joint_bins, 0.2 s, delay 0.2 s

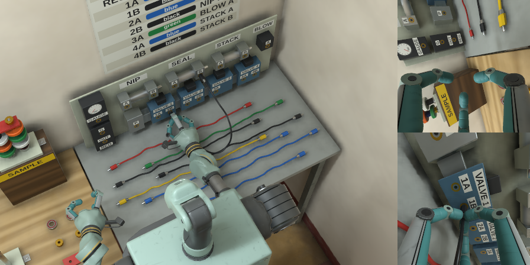R joints 14 3 -3 63 19 9 31, 656 -229 72, 100 -1 -9, 5 -77 64, 6, tips 0 -11 133, 8 5 132, -10 7 133. L joints -6 30 -28 124 5 -52 68, 464 165 140, 88 -23 -42, -47 -23 -85, 41, tips 0 29 133, 25 -14 132, -25 -14 133. Torso joints 509. Base. Camera -333 176 1761, 45 -23 -86, -47 -88 -1

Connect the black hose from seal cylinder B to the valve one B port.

129 128 128 127 128 128 128 10 128 128 128 128 128 128 128 128 128 128 128 128 128 128 128 128 74 128 128 128 128 128 128 128 128 128 128 128 128 128
